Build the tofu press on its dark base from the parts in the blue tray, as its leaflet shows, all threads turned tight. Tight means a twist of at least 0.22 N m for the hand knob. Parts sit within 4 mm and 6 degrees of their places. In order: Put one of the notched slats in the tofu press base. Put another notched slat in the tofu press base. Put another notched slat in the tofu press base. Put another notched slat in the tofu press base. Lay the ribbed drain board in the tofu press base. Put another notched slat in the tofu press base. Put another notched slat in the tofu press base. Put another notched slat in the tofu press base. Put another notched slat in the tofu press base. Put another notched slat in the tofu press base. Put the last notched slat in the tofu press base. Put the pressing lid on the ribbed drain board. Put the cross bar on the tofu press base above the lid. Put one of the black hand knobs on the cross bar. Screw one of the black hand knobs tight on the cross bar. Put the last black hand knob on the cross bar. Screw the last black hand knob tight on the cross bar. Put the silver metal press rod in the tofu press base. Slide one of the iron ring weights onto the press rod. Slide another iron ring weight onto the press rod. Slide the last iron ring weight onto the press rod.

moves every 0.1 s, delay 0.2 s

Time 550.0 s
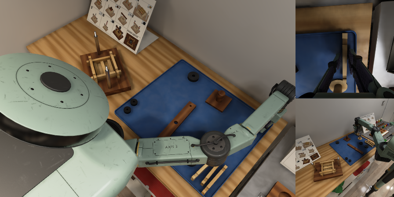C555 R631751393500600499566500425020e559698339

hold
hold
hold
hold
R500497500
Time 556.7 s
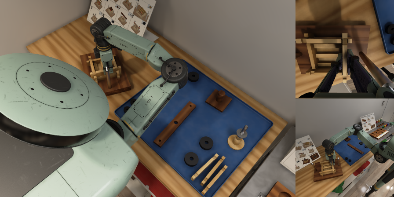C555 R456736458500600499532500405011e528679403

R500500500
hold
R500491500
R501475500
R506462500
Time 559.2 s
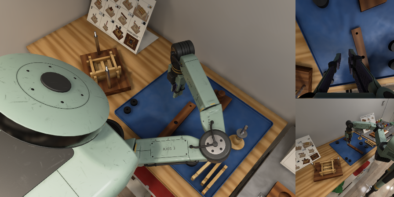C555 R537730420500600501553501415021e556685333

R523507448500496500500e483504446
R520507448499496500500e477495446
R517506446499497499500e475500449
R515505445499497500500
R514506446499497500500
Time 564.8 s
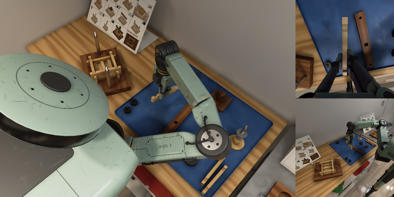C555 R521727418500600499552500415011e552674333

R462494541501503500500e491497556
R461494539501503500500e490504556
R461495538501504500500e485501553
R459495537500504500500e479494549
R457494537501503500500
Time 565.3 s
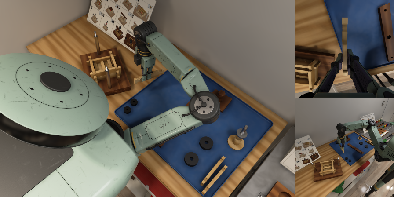C555 R499723441500600500546500411011e550674364

R457494535501503500500e473494545
R457495534501503501500e474507547
R455496533501503501500e471510547
R455499532501503500500e467504541
R453501531501504500500e463499538
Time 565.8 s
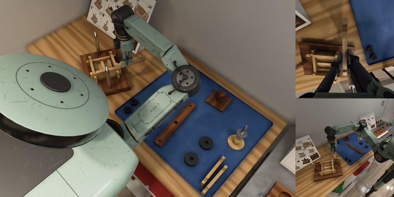C555 R477721460500600499540499409011e536672390

R453503529501503500500e462500534
R452505529501503500500
R454509527501503500500
R456512524501503501500
R467516517501502501500
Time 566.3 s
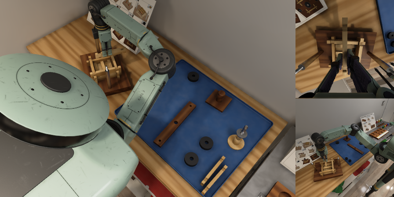C555 R455722474500600499535499407011e517674410

R480522511
R492520506
R498511502
hold
hold
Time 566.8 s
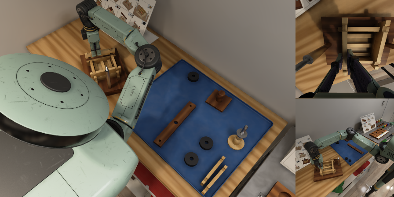C555 R440731482500600500532500405011e504678419

hold
R501502500
R501504500
R500506500
R500507500
R500507499
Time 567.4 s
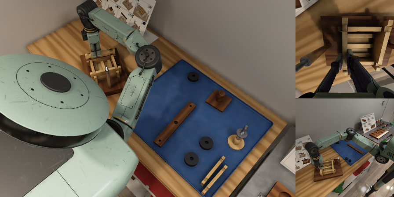C555 R440732482500600500533500405011e505679419

R500506499
R500506500
R500506500
R500505500
hold
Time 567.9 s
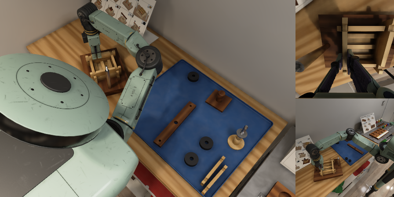C555 R440735482500600500532500405011e505680419

R500503500
hold
hold
hold
R500502500499500501510
R500502500499500501507
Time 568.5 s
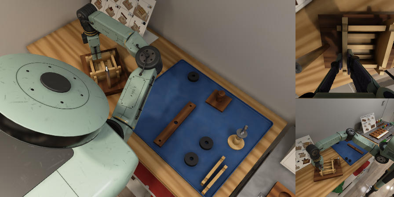C555 R440736482501600500533500405011e505680419

hold
hold
R500491500
R501476500
R506467495
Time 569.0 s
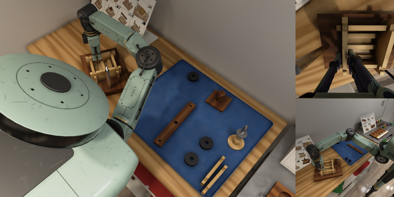C555 R440736481500600500533500405018e505681419

R516469488501498499500
R528480481500497500500
R539491474500497500500
R546499468499496500500e545500470
R547500465499496500500e546503466
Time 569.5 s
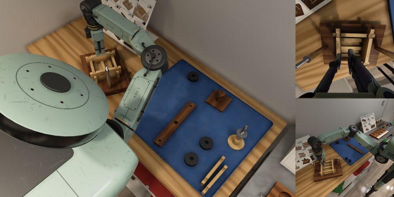C555 R446724477500600500535500406018e510674414

R546501464499496500500
R547501464499496500500
R545501464499496500500
R545503463499496499500
R545505462499495499500e532510455
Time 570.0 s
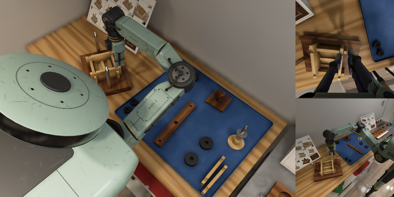C555 R470723460500600501541501409018e533674395

R544506462499495500500
R545506462499496500500
R544506461499496500500
R543506460499496500500
R543507459499496500500
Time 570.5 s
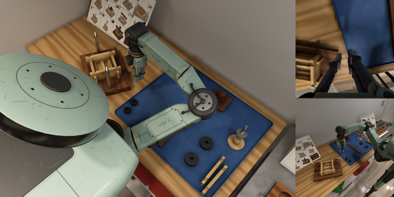C555 R495726438500600501549501413018e549679370

R541506460499496499500e508503441
R541506459499495499500e504503439
R540506458499495500500e500506441
R539506458499496500500e494501440
R539506458499496500500e490501441
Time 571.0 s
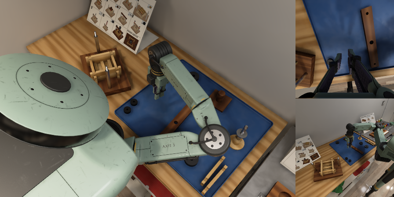C555 R517729417500600501556501417018e556683340

R538506458499496500500e488507445
R538506456499496500500e482502444
R537506456499496499500e479501448
R536505456499496499500e478505451
R536506456500496500500e474501455
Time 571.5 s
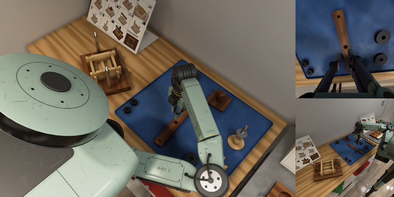C555 R535732397499600500561501421018e550686309

R536506455500496500500e472500458
R535505454499496499500e475508463
R534505454499496499500e475505468
R533506454499496500500e473497471
R533506453499496499500e474500474
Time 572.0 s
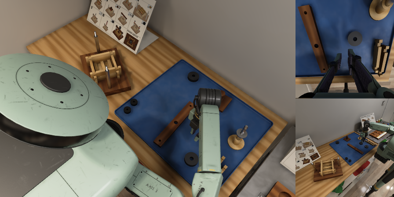C555 R555735371500600501567501426018e537689285

R531506455500496499500
R527508460500496500500
R521510469499497500500
R513510480
R506506492
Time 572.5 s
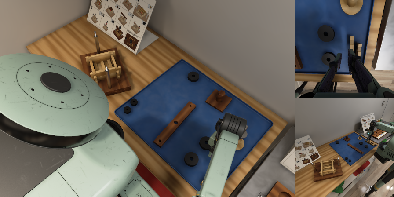C555 R571739348499600501572501431018e525692272

hold
R500499501
hold
hold
R500506501
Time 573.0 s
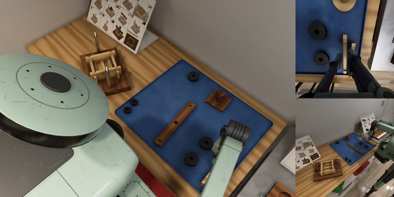C555 R574741345500600500573500432018e524694271

R501512502
R501515502
R500512501
R500507500
hold
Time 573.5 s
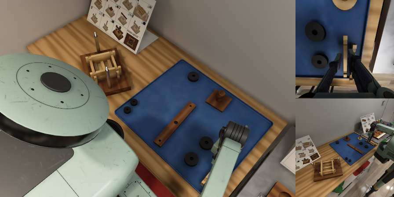C555 R574745345500600500573500432018e524695271

R500501500
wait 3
R500500500500499500500
R500502500
R500504500
R500506500
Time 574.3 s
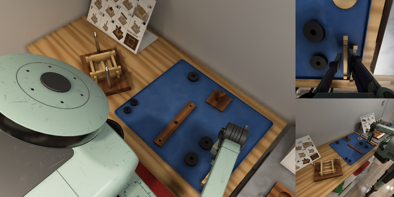C555 R574746345500600500573500432018e524696270

R500507500
R500508500
R500508500
R500506500
R500504500
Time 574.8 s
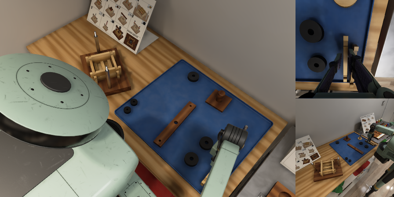C555 R574750345500600500573500432018e524698270

hold
hold
hold
R500500500500500500482
hold
hold
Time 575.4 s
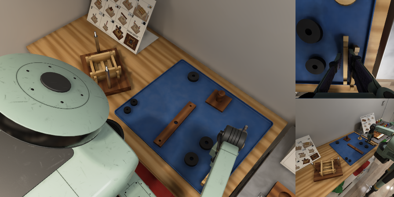C555 R574751345500600500573500432018e524699270

hold
hold
hold
hold
hold
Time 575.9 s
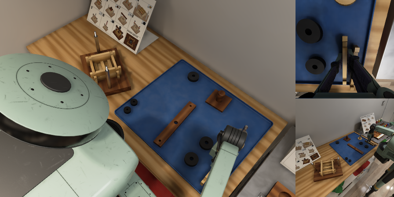C555 R574751345500600500573500432011e524699270

R500490500
R500474500
R496463503500499500500
R491462510500498500500
R483470521500495500500e501468509
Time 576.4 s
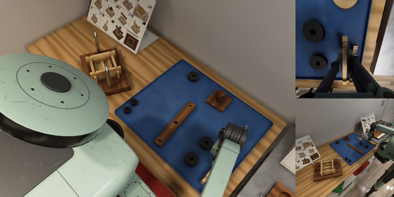C555 R574745345500600500574500432011e524696270

R473481533500492500500e505469513
R465490541500491501500e512481516
R462494545501490501500e517488520
R462495545500490501500e520488524
R462494545500489500500e523491528
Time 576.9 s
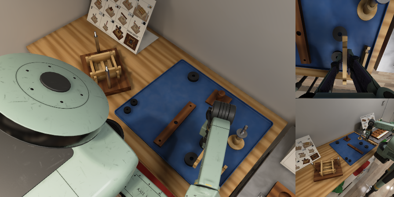C555 R563733358501600500580499440011e527683276

R462494545501489500500e527499532
R462495545501490501500
R463495544501490501500
R463494544500490501500
R461494546500489500500
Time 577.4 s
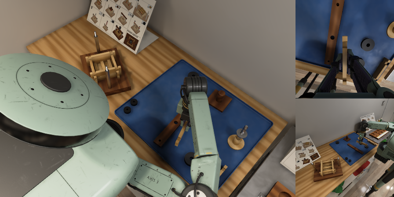C555 R542730383501600500590499457011e539679292

R462494545501490501500e520493553
R463494544501490501500e519500555
R464494544501490501500e519509561
R464495545501490500500e513505563
R462495545501490500500e505497563
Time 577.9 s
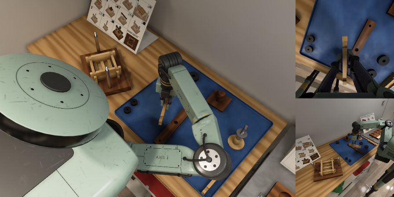C555 R522727407500600499597500475011e549673318

R462494545501489500500
R462493545501489500500e496500564
R464494544501490500500e494508564
R462495545500490500500e489506563
R462495545500490500500
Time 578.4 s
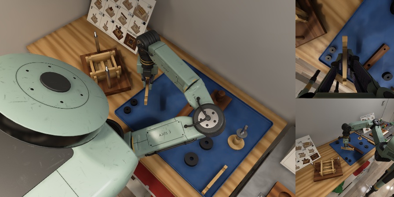C555 R502724430500600500600500494011e552673351

R463494544501490500500
R463494545501490500500
R463495545501490500500
R463497545501489500500
R463498545502489501500
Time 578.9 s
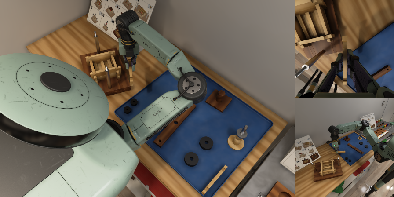C555 R482721453500600499599500512011e541673383

R465500543501490500500
R467504540501491500500
R474511532501493500500
R485519520502496500500
R494519510502498500500
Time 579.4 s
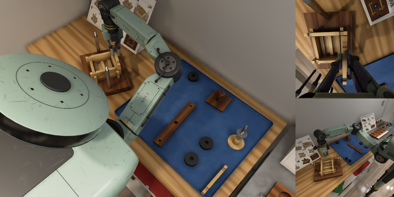C555 R463721475500600499595500530011e522674406

hold
R501502501
hold
hold
R501503500499500500500
R501505500
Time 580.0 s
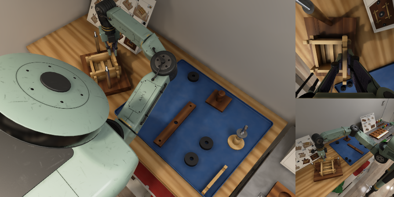C555 R460727479500600501595500532011e519677410

R500506500
R500506500
R500506500
R501507500
R500507500
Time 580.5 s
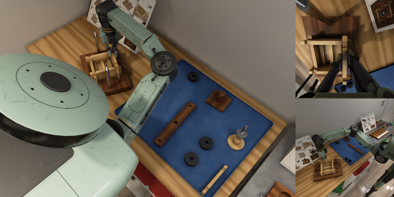C555 R461729479500600500595500532011e519678410

R500506500
R500504500
R500502500
hold
hold
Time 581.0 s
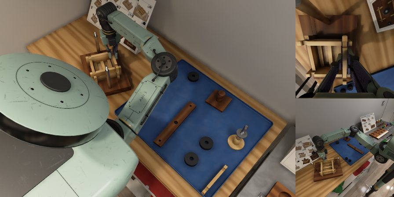C555 R461733479500600500595500532011e519680411

R500500500500500500512
hold
hold
hold
hold
hold
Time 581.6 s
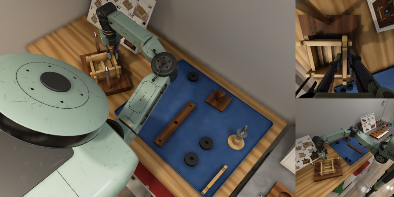C555 R461733479500600500595500532022e519680411

R500492500
R500477499
R504469494500501500500
R510470486500503500500
R519481476500505500500
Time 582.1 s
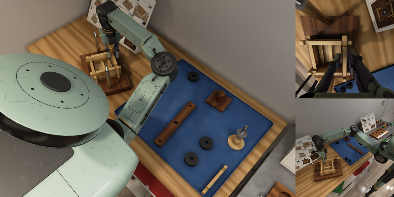C555 R461729479500600500595500532023e519678410

R528490466500507500500
R533497459499509500500
R534500456499510501500e536500459
R534502455499510500500e535502456
R534505456499510500500
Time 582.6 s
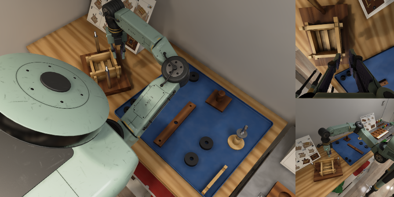C555 R471720465500600500597500523023e530672397

R534506456499510500500
R534507457499510500500
R534507456499510500500
R535507456499510500500
R535507456499510500500
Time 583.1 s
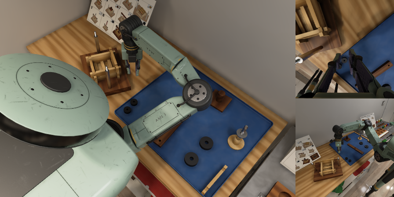C555 R489722443500600501600500505023e546673373

R534507457499509500500
R534508455499509500500
R534507455499510500500
R534507457499510500500e503518443
R534507457499510500500e498518444
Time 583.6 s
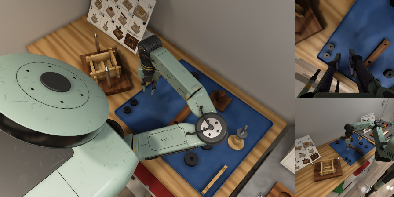C555 R507725420500600501599500488023e554677343

R534507457499509500500e492514442
R534507457499509500500e482500438
R534507456499510500500e478500440
R534506456499510500500e478508447
R534506457499510500500e474505449
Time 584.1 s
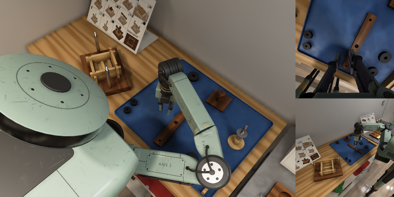C555 R525729397500600500596501471023e551684311

R533507457500509500500e467497451
R533506457500509499500
R534506456499510499500
R535507457499510500500
R534507457499510500500e469495472
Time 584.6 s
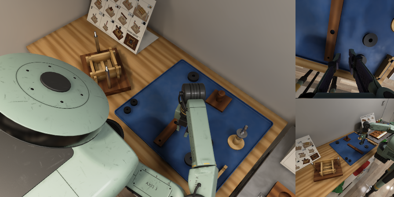C555 R542732374499600501589501454023e536686285

R534507457499510500500e470491476
R534506456499510499500
R533507458500509499500
R533507459500509499500
R528508465500508500500
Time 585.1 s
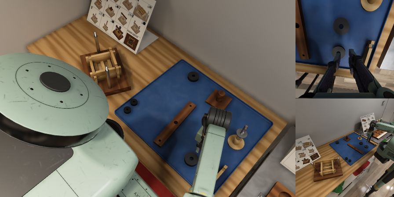C555 R558735354499600500580501440023e522687271

R522511473499506500500
R513510483499504499500
R506505493
R501501499
hold
